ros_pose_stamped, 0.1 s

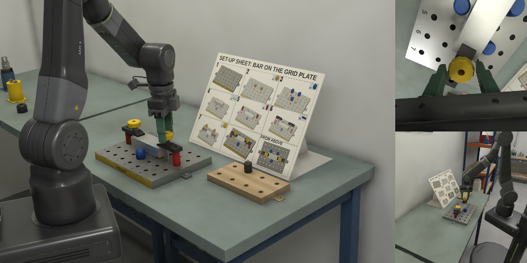R 365 193 969, 0 0 -100, 56 83 0, 46. Camera 66 -1233 1547, 25 90 -37, 95 -29 -7
pose: {position: {x: 0.3648, y: 0.1928, z: 0.9693}, orientation: {x: -0.294, y: -0.956, z: 0.000, w: 0.000}}
gripper: {position: 0.0461}

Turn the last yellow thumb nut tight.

pose: {position: {x: 0.3648, y: 0.1926, z: 0.9689}, orientation: {x: -0.067, y: -0.998, z: 0.001, w: 0.000}}
